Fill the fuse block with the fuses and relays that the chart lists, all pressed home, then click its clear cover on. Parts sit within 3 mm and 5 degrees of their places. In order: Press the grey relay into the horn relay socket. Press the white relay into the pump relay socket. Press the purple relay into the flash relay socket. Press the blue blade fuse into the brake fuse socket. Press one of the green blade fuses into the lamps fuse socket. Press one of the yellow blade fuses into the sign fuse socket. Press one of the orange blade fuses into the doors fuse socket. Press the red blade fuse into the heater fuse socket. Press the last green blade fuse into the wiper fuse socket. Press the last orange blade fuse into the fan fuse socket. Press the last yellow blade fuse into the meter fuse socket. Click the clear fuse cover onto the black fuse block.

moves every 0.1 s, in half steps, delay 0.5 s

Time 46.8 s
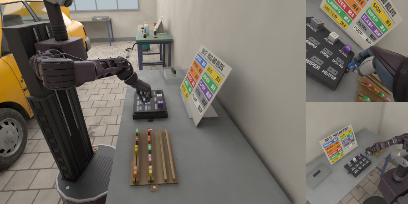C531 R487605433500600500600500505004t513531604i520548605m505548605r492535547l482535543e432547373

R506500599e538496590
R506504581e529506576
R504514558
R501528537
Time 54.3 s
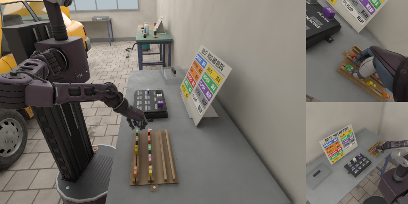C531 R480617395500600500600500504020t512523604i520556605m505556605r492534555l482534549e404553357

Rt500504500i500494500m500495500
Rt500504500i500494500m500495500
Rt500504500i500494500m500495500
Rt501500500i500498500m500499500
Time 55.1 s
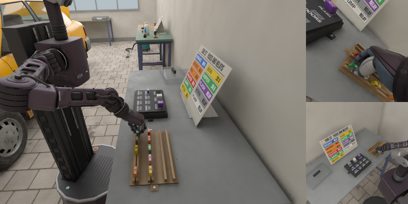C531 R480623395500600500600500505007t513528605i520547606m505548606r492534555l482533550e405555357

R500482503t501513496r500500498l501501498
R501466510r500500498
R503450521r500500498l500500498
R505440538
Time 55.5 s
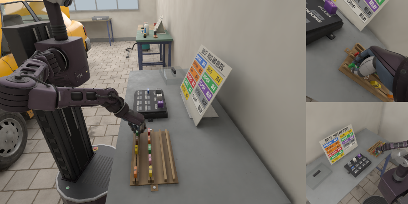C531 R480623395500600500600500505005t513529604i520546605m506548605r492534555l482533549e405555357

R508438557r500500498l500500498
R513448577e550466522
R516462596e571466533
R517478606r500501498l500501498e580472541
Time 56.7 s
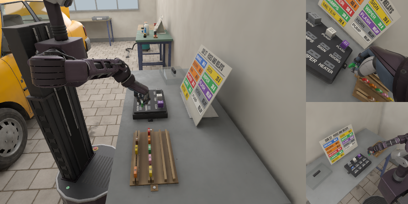C531 R485605430500600500600500505004t512530604i520546606m505547605r492535548l482534543e432543374

R510504574e536486570
R507514553e526488555
R504528534e518504535
R502534517
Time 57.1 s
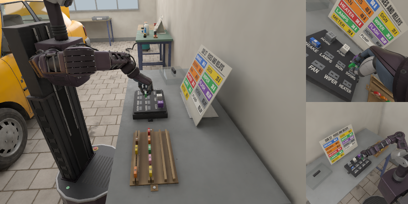C531 R489605452500600500600500505004t512530604i520546606m505547605r492536547l482535543e446542391

R501530507
R499520501
R499512501
hold
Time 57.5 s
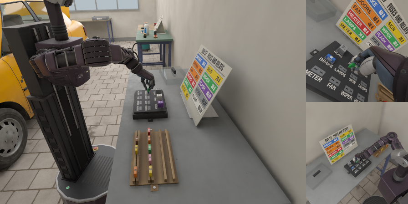C531 R490607466500600500600500505004t512530604i520546606m505547605r492536547l482535543e452541403

hold
hold
R497502503501502499500
R497508503501504499500
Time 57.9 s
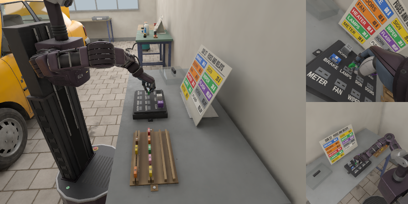C531 R491613467500600500600500505004t512530604i520546606m505547605r492536547l482535543e453544404

R497514503
R500516503
R500512503
R499506501
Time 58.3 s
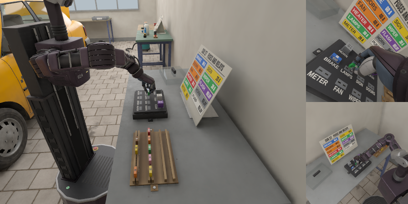C531 R491613467500600500600500505004t512530604i520546606m505547605r492536547l482535543e453545404

hold
hold
R499504501t502517493i498490496m500493497
R496504501t504530484i496483492m500486493r500500501
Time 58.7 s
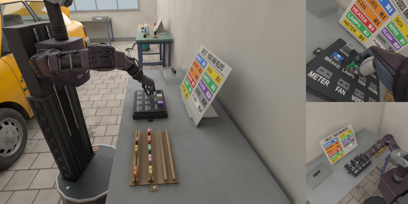C531 R491616468501600501600499503004t512530604i520547606m505547605r492536547l482535543e454546404

R496508501t507541471i494476486m499480487
R497514500m500479486r499500500
R497520500i494476486m502479486
R497524500i494475486
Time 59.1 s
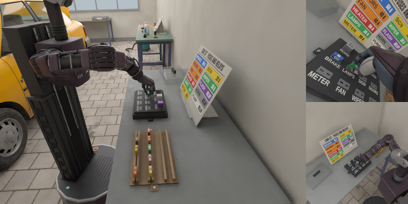C531 R491616468501600501600499503004t512530604i520546606m505547605r492536547l482535543e454547404

R499526501m499479487r500501499
R497532500
R497532500
hold
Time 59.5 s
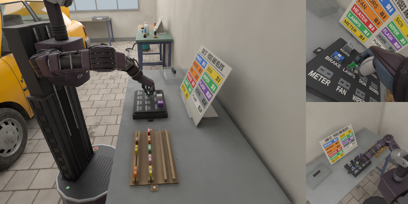C531 R490617468501600501600499503002t512532603i520546605m505547605r491536548l482535543e454548404

hold
R499508501t505533482i496481491m499483491
R499498501t501512496i499493498m500494498
R499496501t500499500i500501500m500501500e499486501
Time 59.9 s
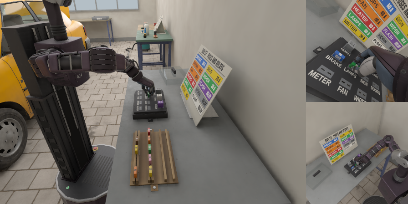C531 R490618467502600501600498503002t512532603i520546606m505547604r491536547l482535543e454549404

R497494503t500497500i500503500m499503500e500488506
R497496503t500496499i500505499m499505499
Rt500495500i500507499m500506499r500498502l501498502
Rt500497500i500505499m501504500r500499502l500499502
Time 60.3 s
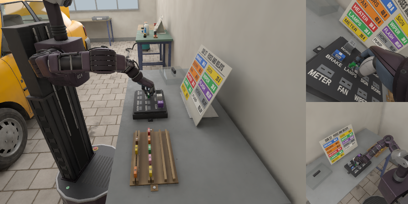C531 R490618467501600501600499503003t512531604i520546606m505547605r491536547l482535543e454549404

Rt500498501i500502500m501502501r500498505l500498504
Rt500500501r500499503
R499494501t500498501i500502501m500502501
R499486501i500502500m500502500r500500502l501500501
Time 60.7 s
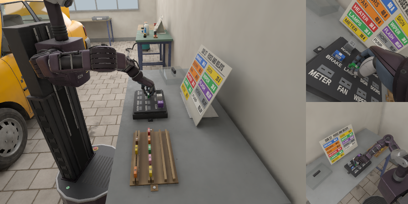C531 R490618468500600501600500503010t512527603i520550605m504551605r491536547l482535543e454547405

R499474499l501500501
R498464491l501500501
R495464480r500500502l500500501
R493472463l500500502
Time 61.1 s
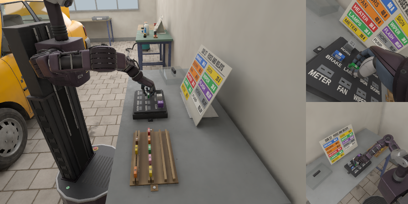C531 R490617467500600501600500503017t512525604i520554605m505554605r491534552l482533547e454547404

R492484443
R491492425r500500501e459490434
R489498413e450492427
R488500403e442498423
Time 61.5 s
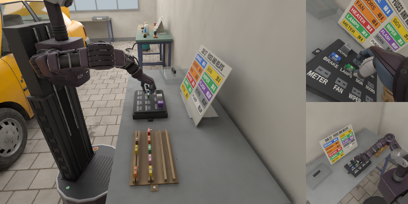C531 R490611465501600501600499503020t512523605i520556605m505556605r492534554l482533548e452543402

R487500399e432504419
R487500396e426504424
R487500396499498501500e423502432
R487500399
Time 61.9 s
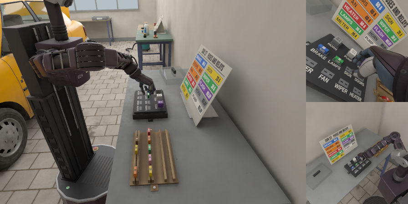C531 R489609451501600501600499503020t512523605i520556605m505556605r492534555l482533550e445541389

R485498397
R487498399
R488504397
R488512397
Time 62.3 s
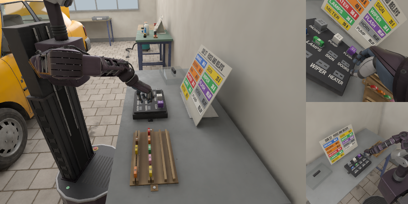C531 R487609430500600501600500504020t512523605i520556605m505556605r492534555l482533550e430542373

R488522397
R488532397
R488534400e443544479
R488528406
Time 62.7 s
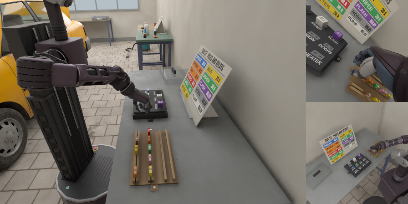C531 R485609411500600501600500504020t512523605i520556605m505556605r492534555l482533550e418544365

R489518416
R492506432
R494500452
R496498471
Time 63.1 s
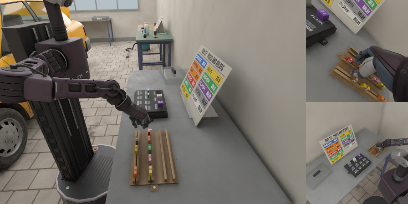C531 R483615387500600501600500504020t512523605i520556605m505556605r492534555l482533550e402551357

R498498486499498501500
hold
hold
hold
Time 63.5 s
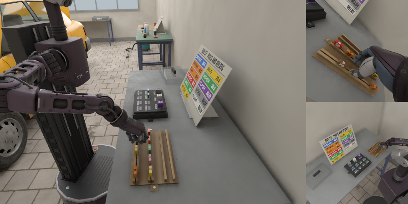C531 R482617373500600501600500504020t512523605i520556605m505556605r492534555l482533550e397554355

R499508499
R500518497
R499524499
R499524501t500506500i500496500m500495500
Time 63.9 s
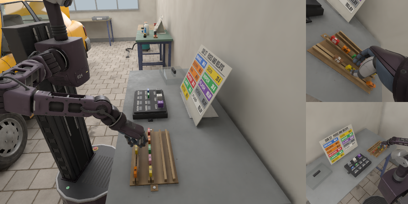C531 R481617370500600500600500505020t512523605i520556605m505556605r492534555l482533550e395555355

R500516503
R500508503i500496500m500495500
Rt500506500i500495500m500495500
Rt500505500m500495500
Rt500505500i500495500m500495500
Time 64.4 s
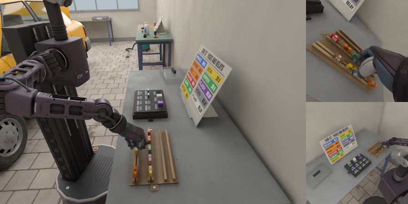C531 R481621369500600500600500505020t512523605i520556605m505556605r492534555l482533550e396556355

Rt500502499i500498500m500499499
Rt501508497i499498499m500497498
Rt502513495i499496498m500495497r500500498l500500498
Rt502516494i498494498m499493497l501500498
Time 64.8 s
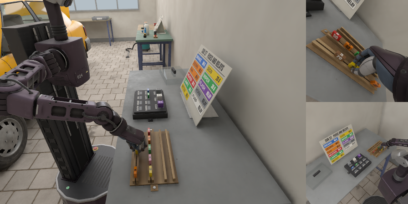C531 R481623369500600500600500505009t512529605i520551605m505550605r492534555l482533550e396556355

R500494503i499493498r500500497
R500482503t501514495l501501498
R501466510i499493497r500500498
R502450520r500500498l500500498
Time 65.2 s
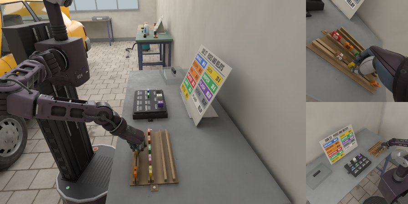C531 R481623369500600500600500505006t512530605i520549606m505549606r492534555l482533550e396556355

R505440538e499478501
R507438558r500500498l500500498e513472505
R510446577
R512462594
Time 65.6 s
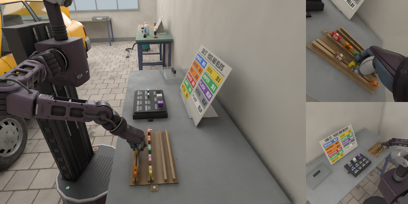C531 R481620369500600500600500505004t512532604i520549606m505549606r492534552l483533547e396556355

R516478607m500492496r500501498l500501498
R516492613
R515498615e571480525
R515500615e578480532
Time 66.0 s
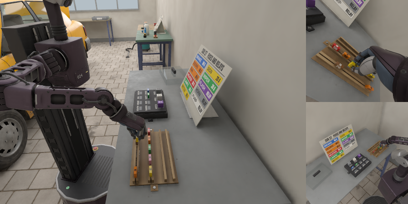C531 R482609378500600500600500505004t512532604i520549605m505549606r492534550l482533545e398551356

R516498613r500501499l500501500e580484538
R514500611e581488545
R516500613501500499500e582488552
R516500613e582488561
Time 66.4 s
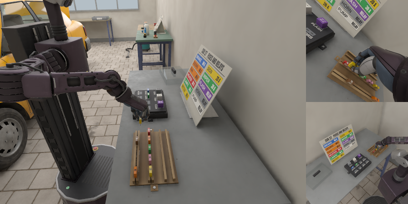C531 R485605399500600500600500505004t512532604i520549605m505549605r492535548l482534543e410547360

R516498610e579490566
R513498604e572496567
R511500593e561498564
R509506575e548500556
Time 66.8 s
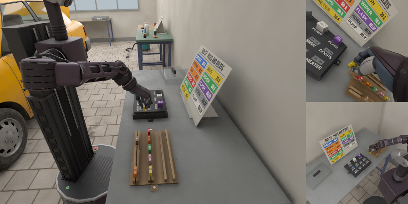C531 R487605422499600500600501505004t512532604i520549605m505549605r492536547l482535543e426544370

R506516554
R503528533
R500534518
R501530507
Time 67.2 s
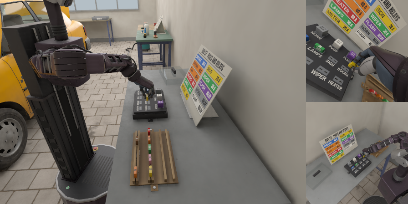C531 R490605443500600500600500505004t512532604i520549605m505549605r492536547l482535543e441542384

R500520503
R499510501
R499504501
hold
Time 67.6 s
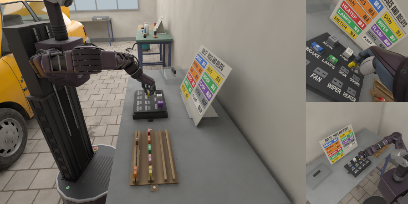C531 R491608453500600500600500505004t512532604i520549605m505549605r492536547l482535543e446544390

hold
hold
R496502501499500499500
R494508500499500496500
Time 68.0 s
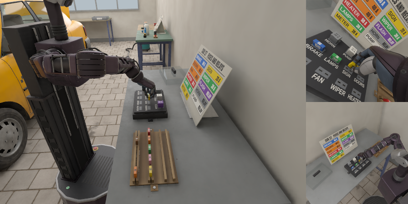C531 R491613453500600500600500505004t512532604i520549605m505549605r492536547l482535543e447547390

R496514501
R499516501
hold
R499506501
hold
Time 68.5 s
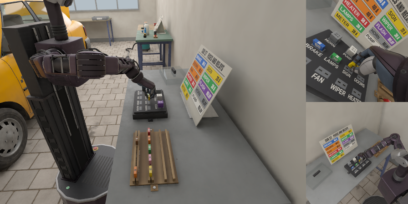C531 R491613453500600500600500505004t512532604i520549605m505549605r492536547l482535543e447548390

hold
hold
Rt503524489i498488495m499488494
R496504501t506537477i496481491m499481489r500500501l500499501
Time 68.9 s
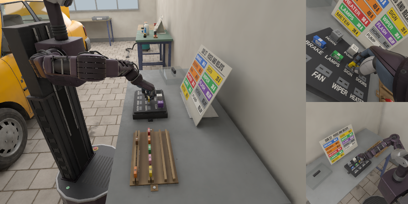C531 R491616453502600500600498505004t512532604i520548605m505548605r492536547l482535543e447550390

R496508501t508542470i495478488m498478486
R497512503r499500500l501500500
R499518501l500501499
R499524501i495477488m498477486
R497526503r500501499
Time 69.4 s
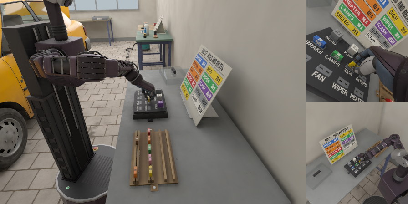C531 R491616453502600500600498505003t512533604i521548605m505548605r492536547l482535543e447550390

R497530503
R499530501t508541469i496478488m498478486
hold
hold
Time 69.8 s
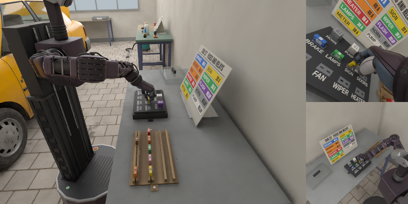C531 R491617453502600500600498505002t512533604i520548605m506548605r491536548l482535543e448551390

R500508500t504524488i498488495m499488494e500496500
R500496500t501500500i501500500m500499500e499484501
R499494501t500498500i500502500m500502500e500490503
R499494501t500497500i500504500m500504500
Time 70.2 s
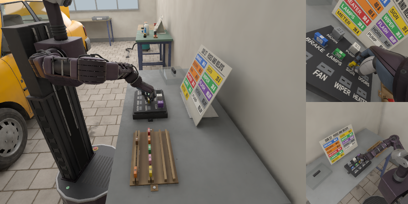C531 R491618453503600500600497505002t512534604i519548605m505548605r491537547l481536543e448552390

Rt500494500i500505500m500505500r500500501l500500501
Rt500493500i500505500m500504500r500498505l501498504
Rt500495500i500501500m500501500r500499503l500499503
Rt500499500r500498505l501498504
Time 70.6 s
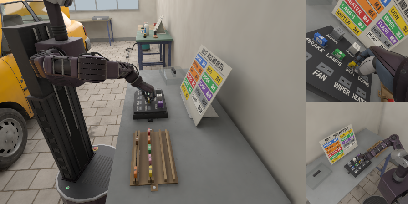C531 R491618453502600500600498505006t512531604i520550605m505550605r491537547l481536543e448551390

Rr500500503l500500502
R499494501t500498500i500502500m500502500
R499484501r500500502l500500501
R499472499l500500501
